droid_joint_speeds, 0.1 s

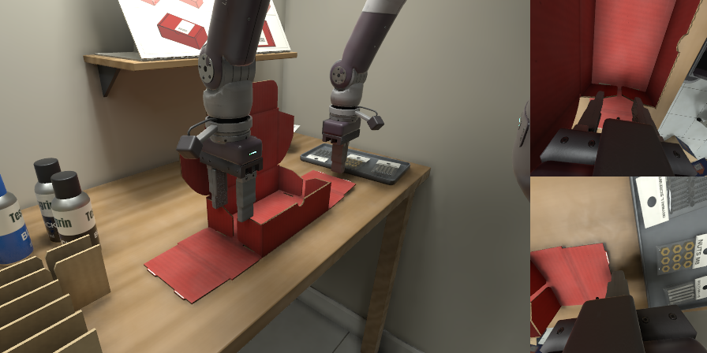R joints 6 56 28 71 0 25 -7, 492 -239 33, -1 0 -100, 2 -100 0, 0. L joints -8 50 25 80 2 25 -83, 488 123 74, 0 -1 -100, -100 0 0, 52. Torso joints 753. Base. Camera 129 446 347, 60 -68 -41, -75 -67 2

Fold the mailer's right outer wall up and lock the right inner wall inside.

[-0.01, 0.10, 0.00, -0.06, 0.00, -0.04, 0.01, 1.00, 0.00, 0.00, 0.00, 0.00, 0.00, 0.00, 0.00, 0.44, -0.001, 0.000, 0.000, 0.00]
